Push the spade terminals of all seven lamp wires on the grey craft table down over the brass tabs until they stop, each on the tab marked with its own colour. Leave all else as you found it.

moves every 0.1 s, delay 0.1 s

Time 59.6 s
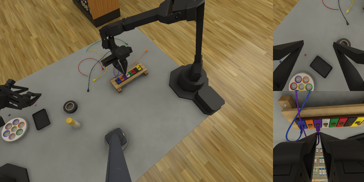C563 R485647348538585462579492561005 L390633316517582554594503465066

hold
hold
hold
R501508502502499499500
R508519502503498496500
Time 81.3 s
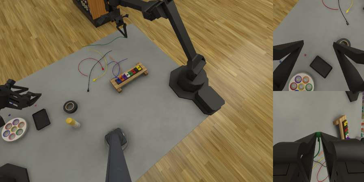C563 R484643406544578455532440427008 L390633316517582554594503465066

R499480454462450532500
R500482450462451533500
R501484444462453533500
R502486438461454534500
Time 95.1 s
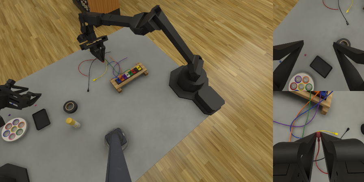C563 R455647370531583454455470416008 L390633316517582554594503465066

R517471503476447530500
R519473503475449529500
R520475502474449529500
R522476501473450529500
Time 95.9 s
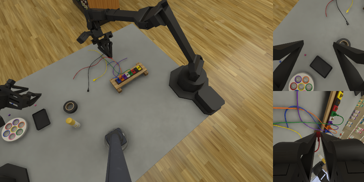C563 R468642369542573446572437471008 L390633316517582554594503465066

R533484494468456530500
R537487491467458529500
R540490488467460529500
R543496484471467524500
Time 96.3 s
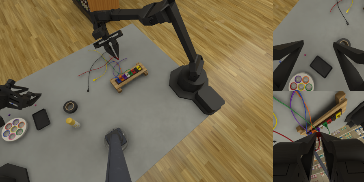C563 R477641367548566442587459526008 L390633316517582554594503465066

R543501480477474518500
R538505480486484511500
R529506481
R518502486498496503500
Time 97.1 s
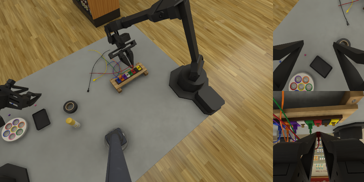C563 R495646358556557440577491563008 L390633316517582554594503465066

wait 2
R499496497501499504500
R500500495500499504500
R500504495
R501505495499499502500
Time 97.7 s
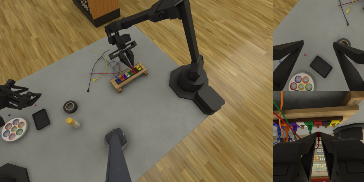C563 R496647358555558440577491563008 L390633316517582554594503465066

hold
R500501497
hold
hold
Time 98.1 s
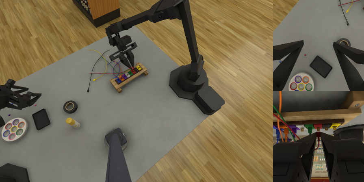C563 R496649357555558440577492563008 L390633316517582554594503465066

R499500498500499501500
R499502499
R501508501502498500500
R501512503
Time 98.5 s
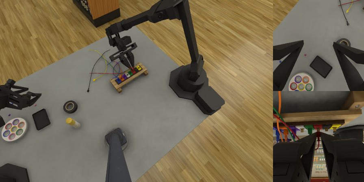C563 R496649357556558440577492563008 L390633316517582554594503465066

R501508502
R500503501501499501500
R499502500
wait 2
R498497500501499502510
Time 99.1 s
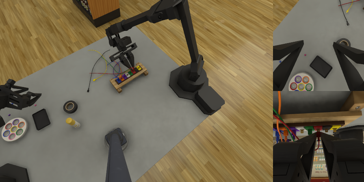C563 R496650357556558440577492564008 L390633316517582554594503465066

R498493500501500503506
R498488498506500507500
R499485497512499512500
R499484497517499516500
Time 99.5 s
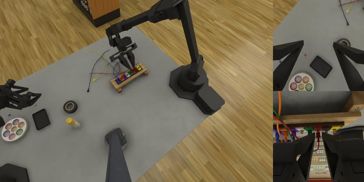C563 R496650357555560441577492563014 L390633316517582554594503465066

R499485496519498517500
R499488497520499518500
R499489498519499517500
R499489498514499513500
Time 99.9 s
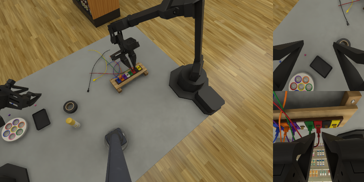C563 R496647357543580458578492562014 L390633316517582554594503465066

R499490498
hold
R499492499
hold
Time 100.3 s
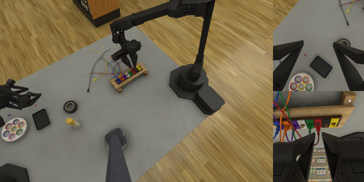C563 R496646357539584463578492563014 L390633316517582554594503465066

hold
R499493499501500503493
R499493498
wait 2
R498495498
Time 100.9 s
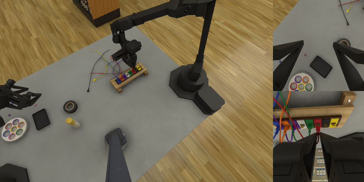C563 R497646357539585463578492562005 L390633316517582554594503465066

R499499498500499501500
R499501498
R500501498499499500500
hold
hold
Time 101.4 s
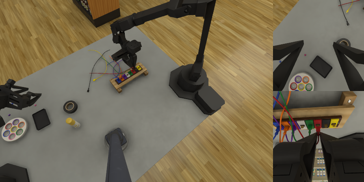C563 R496647357538585463578492562005 L390633316517582554594503465066

hold
R503507500501498499500
R506515502502498497500
R509521499502497495500
R512525496502496493500
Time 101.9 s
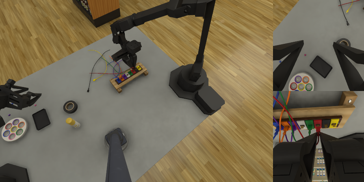C563 R497647356539584463578492563005 L390633316517582554594503465066

R511525501503496494500
R510525505503497494500
R497494500500500502500
R498491500
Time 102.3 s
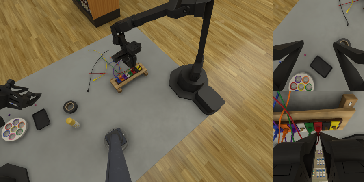C563 R496649357539585464577491563005 L390633316517582554594503465066

hold
hold
hold
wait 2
R497494501501500502495
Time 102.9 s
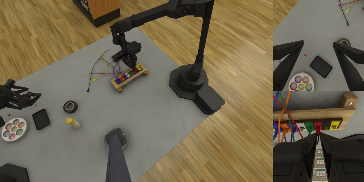C563 R496648357539585464577492563005 L390633316517582554594503465066

R497495501
hold
R496494501
R495492500500501503500
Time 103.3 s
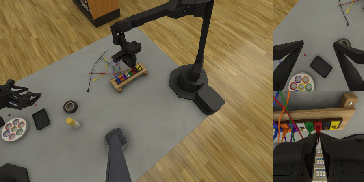C563 R496648357539585464577492563003 L390633316517582554594503465066

R495490499
R495489499
hold
hold
R495489499500501503520
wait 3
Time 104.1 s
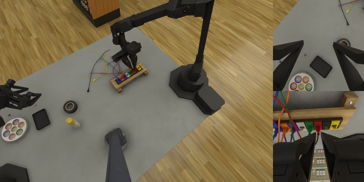C563 R497648356539584463577492563015 L390633316517582554594503465066

hold
hold
R491484504501501504500
R487474511502501505500
R482466515506510503500
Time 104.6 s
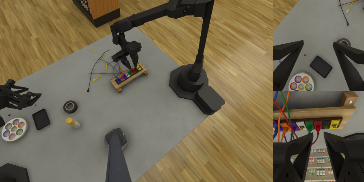C563 R496647357539584463577491563023 L390633316517582554594503465066

R479462516511525499500
R479465513516541493500
R479471508518551489500
R479478502519557486500
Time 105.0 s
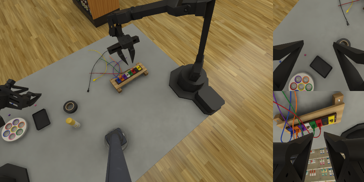C563 R491639360534586463593476529023 L390633316517582554594503465066

R478486497518558484500
R478490493517559482500
R476492491516559482500
R475494489515558481500
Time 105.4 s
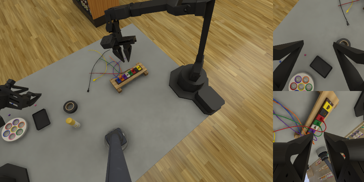C563 R486637359528587460581456461023 L390633316517582554594503465066

R472494488514558481500
R470495487513558481500
R467496485512557481500
R464497484510557481500
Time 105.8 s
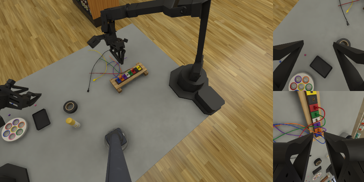C563 R478637356522588458526453416023 L390633316517582554594503465066

R461498482509557481500
R459499481508557481500
R457499480507557480500
R454501478506557480500
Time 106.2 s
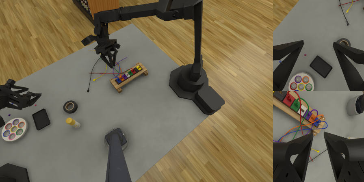C563 R467639351516588454457465417023 L390633316517582554594503465066

R452503478504556480500
R449506476503556479500
R445510475502556479500
R444516473501551481500
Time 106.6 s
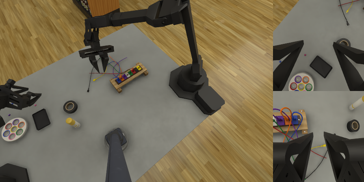C563 R453643345509587451408488462023 L390633316517582554594503465066

R444523472500542486500
R451527473499529492500
R463528478
R475521484
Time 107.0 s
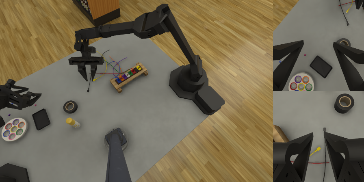C563 R440652339503586450400503498023 L390633316517582554594503465066

R485510490
hold
hold
hold
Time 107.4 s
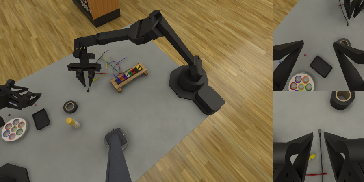C563 R437659336502586449400503501023 L390633316517582554594503465066

R493496493
R492501489500501502500
R492506487
R493507486500501501500
R495508489500500501500
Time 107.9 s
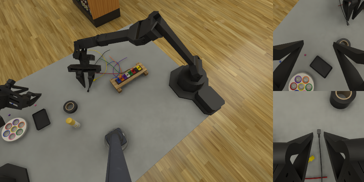C563 R436662334502586449400504502023 L390633316517582554594503465066

R498508492500500500500
R498504495500499501500
hold
R499499496
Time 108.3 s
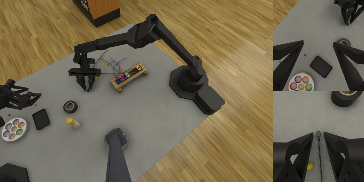C563 R436665333503586450400504502023 L390633316517582554594503465066

hold
hold
R499499496500499501477
hold
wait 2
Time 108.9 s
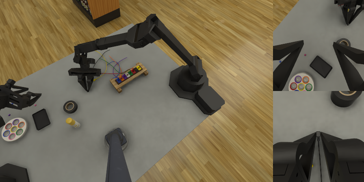C563 R436665333503586449400504502009 L390633316517582554594503465066

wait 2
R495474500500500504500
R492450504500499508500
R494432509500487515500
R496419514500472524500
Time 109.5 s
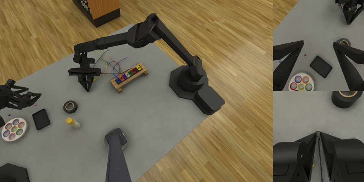C563 R436660333503586449400503499008 L390633316517582554594503465066

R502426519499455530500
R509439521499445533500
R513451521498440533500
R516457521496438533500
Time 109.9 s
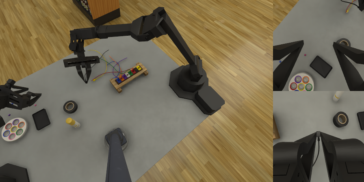C563 R439647337505586449414477454008 L390633316517582554594503465066

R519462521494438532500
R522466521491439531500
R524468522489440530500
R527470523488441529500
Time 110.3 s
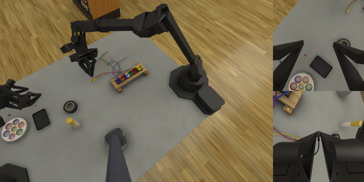C563 R446641342515584448475452416008 L390633316517582554594503465066

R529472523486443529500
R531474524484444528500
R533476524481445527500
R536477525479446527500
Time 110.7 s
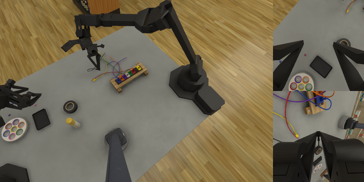C563 R455638349526581447544441432008 L390633316517582554594503465066

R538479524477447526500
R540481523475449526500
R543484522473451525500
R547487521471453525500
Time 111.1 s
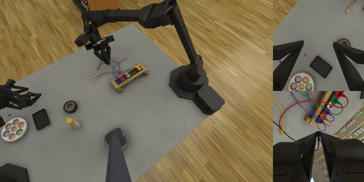C563 R468636356539573444587451497008 L390633316517582554594503465066

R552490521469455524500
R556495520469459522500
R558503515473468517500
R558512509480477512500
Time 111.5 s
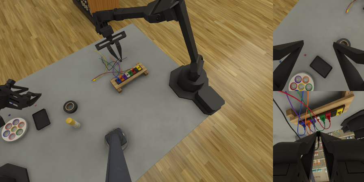C563 R485637362551563441583481552008 L390633316517582554594503465066

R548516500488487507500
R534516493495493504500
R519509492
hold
